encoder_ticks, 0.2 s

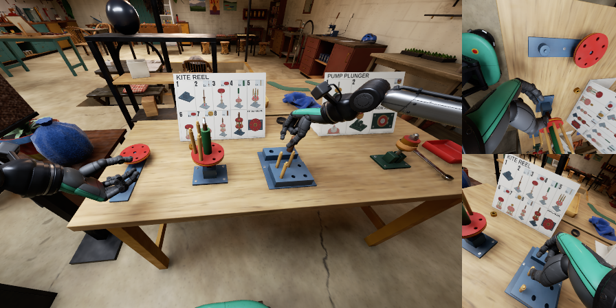R joints 121 72 -110 110 91 -47 38, 546 -224 949, -6 34 -94, 99 13 -1, 15, tips 15 26 125, 15 68 125, 7 43 74, -10 40 66, -22 39 59. L joints 36 101 -38 130 -72 31 -25, 478 238 932, 67 -73 -14, 9 -10 99, 32, tips 16 -24 124, 24 -70 126, 6 -71 125, -10 -40 66, -22 -39 59. Torso joints 196. Base. Head -5 32. Camera 169 -8 1249, 73 -7 -68, -9 -100 2
3420,2868,801,3301,3087,1513,2480,15,15,26,125,15,68,125,7,43,74,-10,40,66,-22,39,59,2454,3196,1612,3525,1225,2396,1763,32,16,-24,124,24,-70,126,6,-71,125,-10,-40,66,-22,-39,59,196,0,0,2048,1991,2413

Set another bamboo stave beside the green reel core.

3375,2884,826,3215,3251,1509,2206,15,15,26,125,15,68,125,7,43,74,-10,40,66,-22,39,59,2454,3196,1612,3525,1225,2397,1763,32,16,-24,124,24,-70,126,6,-70,125,-10,-40,65,-22,-39,59,196,0,0,2048,1993,2412
